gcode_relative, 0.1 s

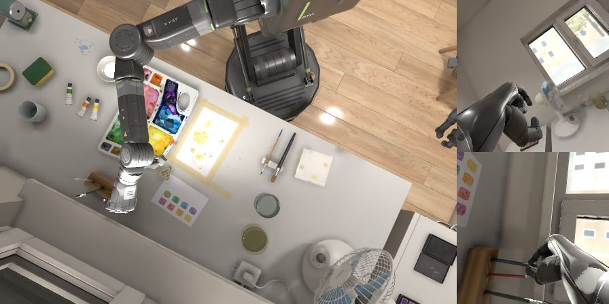R 424 -773 167, -2 -77 -64, 100 -7 5, 0, tips 15 37 124, 17 54 125, 6 45 63, -10 43 56, -22 42 51. L 550 155 322, 49 -60 -63, -47 43 -77, 15, tips 17 -26 106, 17 -68 108, 6 -44 75, -10 -40 66, -22 -39 59. Camera 463 -409 1149, -8 3 -100, 31 95 0

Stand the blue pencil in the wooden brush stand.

T1 G91 G1 X0.1 Y0.7 Z-2.1 A0.0 B0.0 C0.0 S0.5
T2 G91 G1 X0.0 Y0.0 Z0.0 A0.0 B0.0 C0.0 S14.7
